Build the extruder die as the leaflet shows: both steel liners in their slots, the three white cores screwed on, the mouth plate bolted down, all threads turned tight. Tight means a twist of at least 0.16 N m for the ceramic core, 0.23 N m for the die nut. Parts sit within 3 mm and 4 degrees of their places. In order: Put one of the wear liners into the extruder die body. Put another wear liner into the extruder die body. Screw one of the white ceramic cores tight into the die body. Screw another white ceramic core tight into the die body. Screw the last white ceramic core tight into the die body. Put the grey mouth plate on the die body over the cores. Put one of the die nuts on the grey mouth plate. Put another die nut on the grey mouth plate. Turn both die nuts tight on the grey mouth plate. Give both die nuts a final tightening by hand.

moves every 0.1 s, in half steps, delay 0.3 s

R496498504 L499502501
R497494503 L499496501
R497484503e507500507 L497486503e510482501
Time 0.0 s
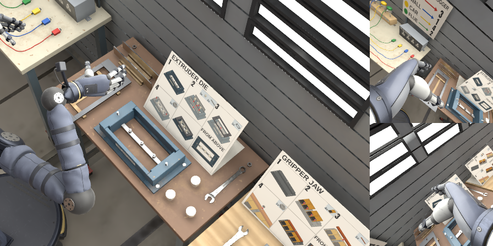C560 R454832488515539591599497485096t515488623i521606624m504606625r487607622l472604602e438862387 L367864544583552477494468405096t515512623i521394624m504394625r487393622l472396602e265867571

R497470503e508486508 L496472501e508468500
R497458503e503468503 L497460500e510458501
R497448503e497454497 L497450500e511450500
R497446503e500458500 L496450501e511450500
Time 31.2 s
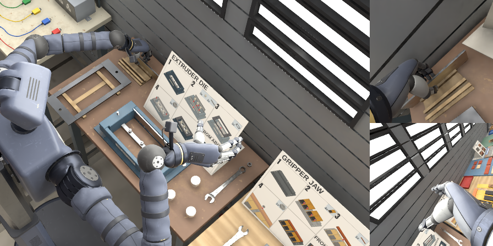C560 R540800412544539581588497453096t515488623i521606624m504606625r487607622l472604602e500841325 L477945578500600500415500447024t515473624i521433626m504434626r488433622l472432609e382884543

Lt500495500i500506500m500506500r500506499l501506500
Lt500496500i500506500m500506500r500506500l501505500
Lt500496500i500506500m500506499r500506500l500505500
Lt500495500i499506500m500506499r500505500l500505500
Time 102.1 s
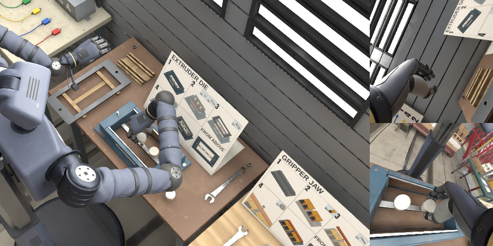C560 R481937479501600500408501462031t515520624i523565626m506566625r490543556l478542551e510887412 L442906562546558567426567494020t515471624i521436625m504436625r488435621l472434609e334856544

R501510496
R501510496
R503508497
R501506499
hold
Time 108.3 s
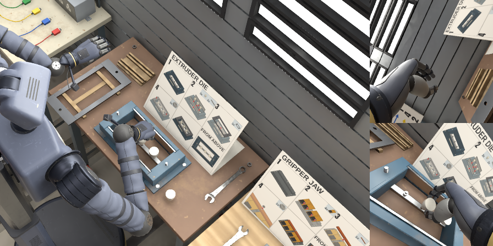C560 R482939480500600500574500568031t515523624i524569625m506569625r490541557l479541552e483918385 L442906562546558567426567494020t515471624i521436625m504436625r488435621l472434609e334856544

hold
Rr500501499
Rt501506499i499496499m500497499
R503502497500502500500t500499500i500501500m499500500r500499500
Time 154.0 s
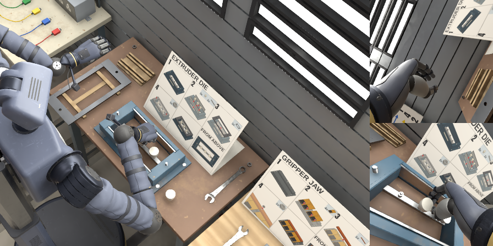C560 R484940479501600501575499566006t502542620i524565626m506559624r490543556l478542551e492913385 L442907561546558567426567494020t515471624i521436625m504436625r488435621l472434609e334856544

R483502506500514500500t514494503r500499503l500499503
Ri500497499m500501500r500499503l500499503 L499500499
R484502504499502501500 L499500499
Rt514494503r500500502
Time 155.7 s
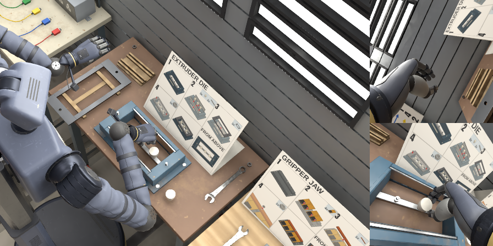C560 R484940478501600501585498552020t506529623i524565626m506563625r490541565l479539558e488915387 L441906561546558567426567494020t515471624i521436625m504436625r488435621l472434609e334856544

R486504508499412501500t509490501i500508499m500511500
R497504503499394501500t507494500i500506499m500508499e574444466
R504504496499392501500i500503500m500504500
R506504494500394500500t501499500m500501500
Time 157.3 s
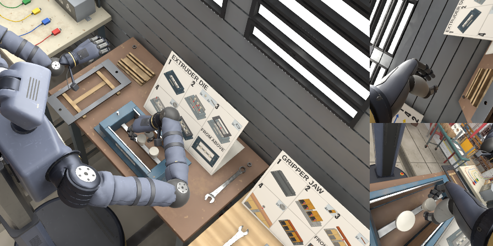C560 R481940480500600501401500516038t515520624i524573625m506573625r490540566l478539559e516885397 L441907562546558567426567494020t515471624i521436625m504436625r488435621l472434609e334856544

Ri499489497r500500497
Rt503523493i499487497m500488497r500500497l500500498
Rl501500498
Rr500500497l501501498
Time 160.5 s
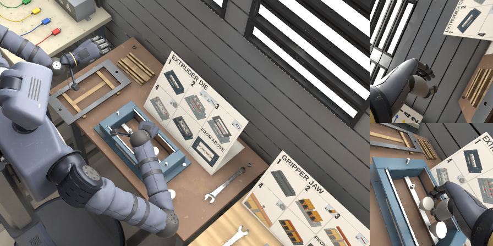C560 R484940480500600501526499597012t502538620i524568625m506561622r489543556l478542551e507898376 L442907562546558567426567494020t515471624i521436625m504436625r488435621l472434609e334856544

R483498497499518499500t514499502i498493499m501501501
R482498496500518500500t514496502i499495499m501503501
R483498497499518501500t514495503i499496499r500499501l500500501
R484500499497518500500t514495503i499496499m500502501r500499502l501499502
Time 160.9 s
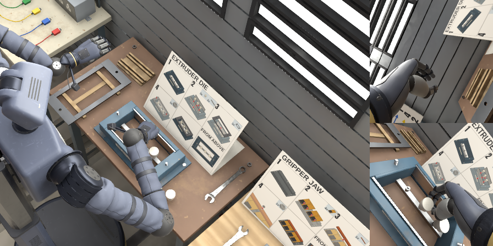C560 R484940480500600501545499589009t501539620i525566625m506559623r489543556l478542551e503903379 L442907562546558567426567494020t515471624i521436625m504436625r488435621l472434609e334856544

R484502499497520500500t514495503m500502501r500499503l501499503
R482502499499520501500t514495503i499497500r500499504l501499503
R482502499499518501500t514494503r500499504l500499503
R483502500499518501500
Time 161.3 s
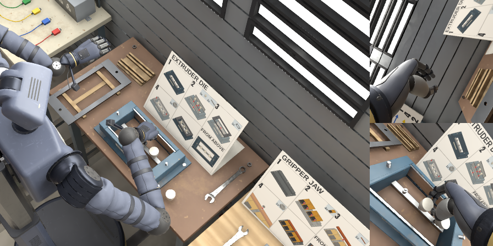C560 R484940479501600501559499580013t501537621i524566626m506563624r490542558l478541553e499907382 L442907562546558567426567494020t515471624i521436625m504436625r488435621l472434609e334856544

R489504500499524501500r500499503l500499502
R489504500499540501500l501500502e465526561
R492504500500546500500i500496499
R490504501499528499500r500500501
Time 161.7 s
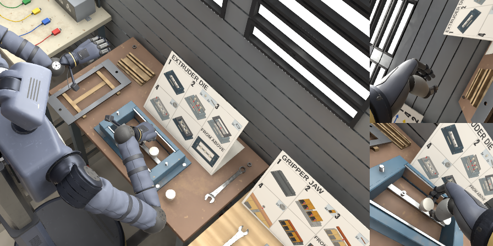C560 R483940479500600501569499572021t504530623i524568626m506564625r490541562l478540556e497909384 L442906561546558567426567494020t515471624i521436625m504436625r488435621l472434609e334856544

R493504501497510500500m500499500r500500501l500500501
Ri499496499
Rt510505500
Rt506503500i499497499
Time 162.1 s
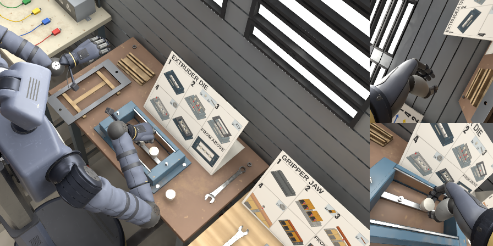C560 R482940479501600501585499553026t505527624i525569626m507566626r490540564l479540557e492913389 L441906562546558567426567494020t515471624i521436625m504436625r488435621l472434609e334856544

R492506503499502501500t501501500i500499500m500499500
R489506506499490501500t500499500i500501500m500501500
R490506504497448503500t501497500i500502500m500503500
R493506501497408503500t502496501i500504500m500503500
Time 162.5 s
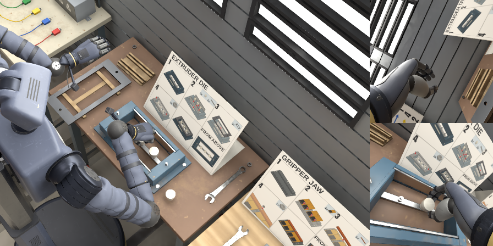C560 R482940479501600501585499553026t504526624i525569626m507566626r490540564l478539558e492913390 L442906561546558567426567494020t515471624i521436625m504436625r488435621l472434609e334856544

R499506499499392501500t503495500i500505500m500503499e569438465
R501504496500390500500t508492500i499506499m500506498r500500501
R501504496501392501500t509495500i499503499l500500501
R503504497500396503500t508498501m500503500r500500501
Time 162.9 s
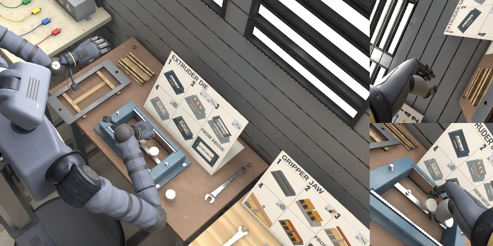C560 R481940480500600499553501585035t504522624i525572626m506572626r490540564l478539558e498908384 L441906562546558567426567494020t515471624i521436625m504436625r488435621l472434609e334856544

R504502499501402501500r500500501e551434540
R504500499501408501500t502501500i500499500
R506502497500412500500m500499500
R503502497499410501500t501501500
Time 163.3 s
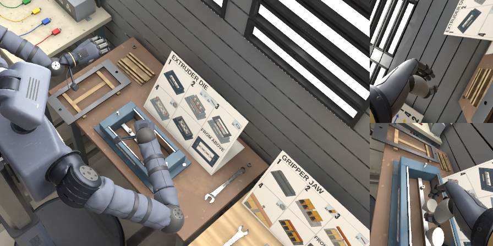C560 R480940480501600499477501597045t513517624i524576625m506577625r490540565l478539559e512892378 L441906562546558567426567494020t515471624i521436625m504436625r488435621l472434609e334856544

R501502499499406501500
R501502499499398501500
R501502499499404501500t501505500i500494500m500494500
R500502500499442501500
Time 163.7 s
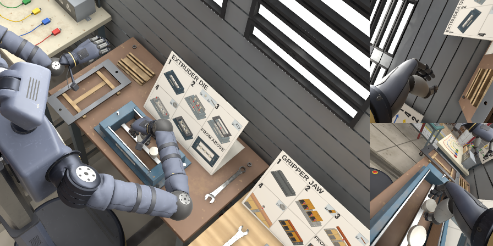C560 R481940480501600500421501562043t514518624i524575625m506576625r490540566l478539559e518883386 L441906562546558567426567494020t515471624i521436625m504436625r488435621l472434609e334856544

R500502497500478500500t501508499i499497499m500497499r500500499
R500502494500498500500t500517497i499495499m500496498r500500497l501500498
Rt501525493i499492498m500493497
Rt501524493r500500497l501501497
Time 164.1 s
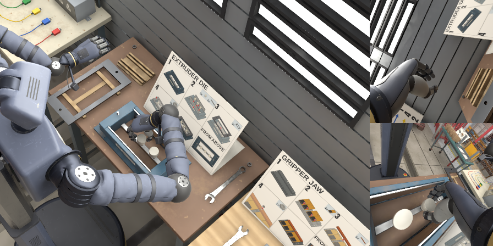C560 R481940480501600501401501512036t516520625i524570625m506570625r490540566l478539559e517882401 L441907562546558567426567493020t515471624i521436625m504436625r488435621l472434609e334856544

Rt502526492i499488497m500490497r500500497
Rl501500498
R496502499r500500497l500500498
R496502499500508500500l500500498
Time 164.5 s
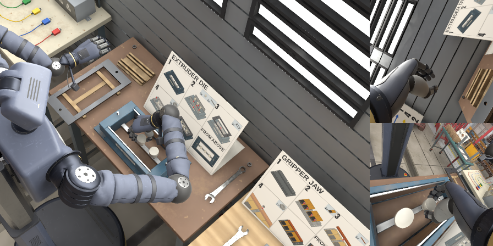C560 R481940480500600501401500513031t516523624i524569625m506569624r490540562l479540557e517882401 L442906562546558567426567494020t515471624i521436625m504436625r488435621l472434609e334856544

R496502499500530500500r500501497l500500498
R496502499500550500500
R497502500500558500500t505526492r500501498l500501498
R499502501499556501500
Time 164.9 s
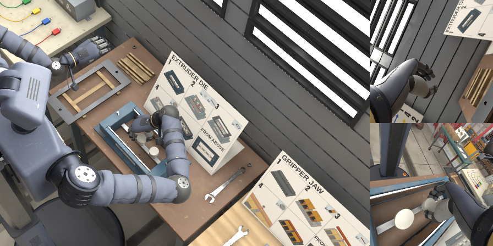C560 R481940480501600501402501518030t515523624i524568625m507568624r490540559l479540554e517882400 L442906562546558567426567494020t515471624i521436625m504436625r488435621l472434609e334856544

R500502503500542500500t513527492i498492498r500501498l500501498e501498493
R499502501500528500500
R497500500500524500500t517526492i497491497r500501499
R497500497500522500500
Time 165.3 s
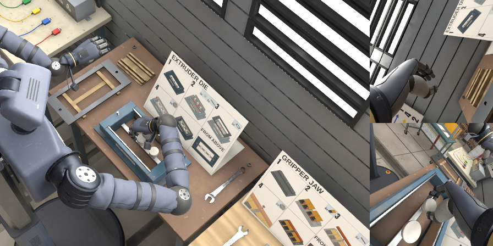C560 R481940480501600500417501556029t507524623i525567625m507568624r490541557l478541552e518883390 L441906561546558567426567494020t515471624i521436625m504436625r488435621l472434609e334856544

R497502497501522501500t518526492i497490497m499492497r499501500
R496500496500522500500
R494500494499522501500t519526492i498488497
R494500494499524501500
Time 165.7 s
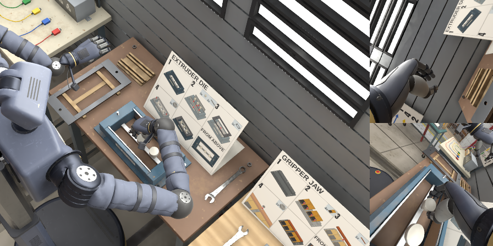C560 R481940480501600500425501566028t507525623i524568625m507567624r490542556l478541551e518883387 L442907562546558567426567494020t515471624i521436625m504436625r488435621l472434609e334856544

R493500493500524500500
R490502493500522500500
R490502493499522501500t520525492i497486496m499495499
R489500492499528501500
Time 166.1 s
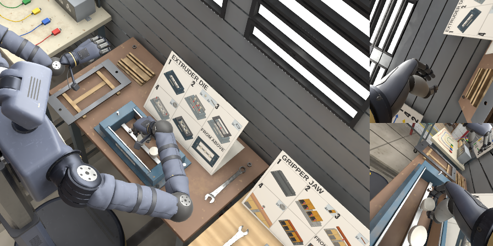C560 R482940481501600500436500577026t508526623i524568625m506565623r489543556l478541551e518883385 L442907562546558567426567493020t515471624i521436625m504436625r488435621l472434609e334856544

R487500490499542501500
R487502490499550501500
R484500490500540503500t509521494i499489498m501497499
R482500490500528503500
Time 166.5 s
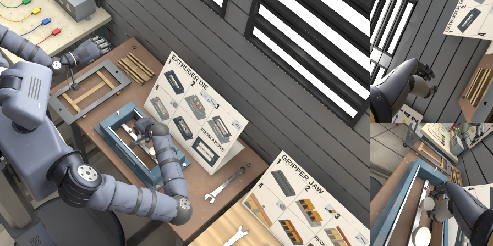C560 R483940481501600500451500587023t508527623i524568625m505563623r489543556l478541551e517884382 L442907562546558567426567493020t515471624i521436625m504436625r488435621l472434609e334856544

R483500492499524501500t511517495i499490497m501499499
R483500492499522501500t512514496i498491497m500499499
R484500493499520501500t513511498i498492498m500500499
R484500493499526501500t514512497m500499500
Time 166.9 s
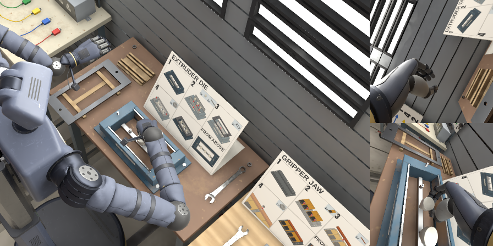C560 R483940481501600500475500597019t503531622i525568625m506562623r489543556l478541551e515887379 L442907562546558567426567494020t515471624i521436625m504436625r488435621l472434609e334856544

R486500494499540501500t514512497i498491498m500498500
R486500494500548500500t514512497e475538528
R486498494500540500500t515511498m500497499
R483498494501528501500t515514497i498488497m500493498
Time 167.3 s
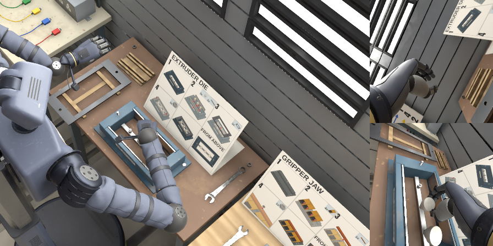C560 R483941480500600499498501600017t501534621i524568625m506564623r489543556l478541551e512891378 L442907562546558567426567494020t515471624i521436625m504436625r488435621l472434609e334856544

R482498496501522501500t515512498m500494499
R482498496499522501500t516510499i498488498
R482498496499522501500t516508500i498490498m500496499
R482498496500520500500t516504501i499492499m500498500
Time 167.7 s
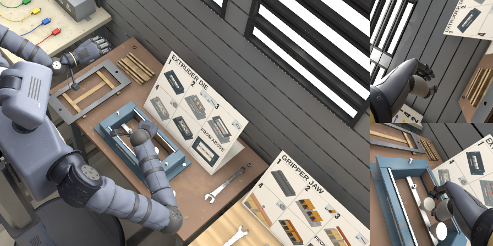C560 R483941480501600500519500598013t499537620i524567625m506562623r489543556l478541551e510895378 L442907562546558567426567494020t515471624i521436625m504436625r488435621l472434609e334856544

R482498496501520501500t516500502i499494499m500500501
R482498496501520501500t516497503i499495499m500501501
R480498497499520501500t516495503i499496499m500502500r500500501l501500501
R480498497499522501500t516495503i499497499m500502500r500499502l501500502
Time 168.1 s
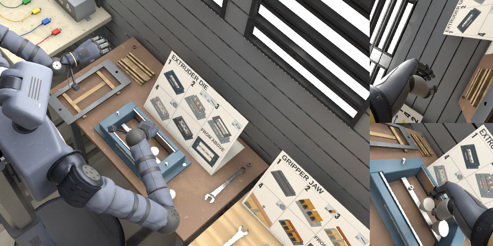C560 R484941480501600500534500594011t499538620i524566626m506561624r489543556l478541551e508898379 L442907562546558567426567494020t515471624i521436625m504436625r488435621l472434609e334856544

R483500497501522501500t514496502r500499503l501499503
R484500499501526501500m500501500r500499504l500499503
R483500500501540501500t514496502i499496499l500499503e467534558
R482500501501548501500r500499503l500499503
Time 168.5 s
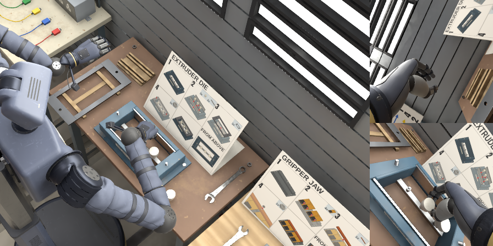C560 R483940480501600499548500588017t501534621i524568626m506565625r490542558l479541552e505901381 L442907562546558567426567494020t515471624i521436625m504436625r488435621l472434609e334856544

R484500501500540500500t514501502m500499500
R489502503500528500500t512510499i499492498m500496499r500500499l501500500
R493502501501522501500t508518496i499489497m500491497l501501498
R493502501501522501500t508523494i498487497m500489496r500500497
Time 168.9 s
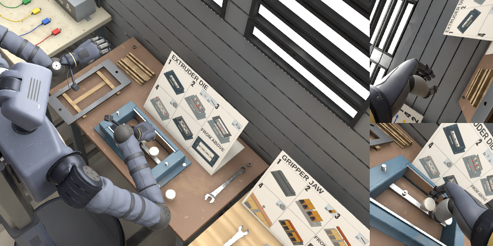C560 R482940479500600500570500572027t504527623i524569626m506567625r490541562l478540556e500906385 L442906561546558567426567494020t515471624i521436625m504436625r488435621l472434609e334856544

R493502501501522501500m500488496r500501497l501501498
R493502501501518501500l500501498
R494502500500512500500t511520495r500501497l500500498
Rt512518496i498489497l500500498
